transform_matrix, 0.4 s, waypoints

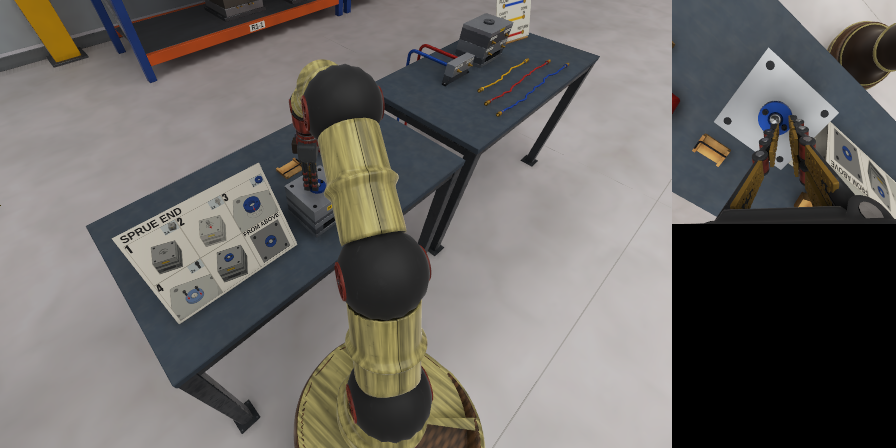R 581 -380 170, 0 0 -100, -60 80 0, 16. Camera 29 130 909, 41 -46 -79, -75 -66 0
matrix: -0.803 -0.596 0.002 0.581 -0.596 0.803 -0.003 -0.380 0.000 -0.003 -1.000 0.170; gripper: 0.016

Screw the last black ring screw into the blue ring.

matrix: 0.003 -1.000 0.003 0.581 -1.000 -0.003 -0.010 -0.379 0.010 -0.003 -1.000 0.170
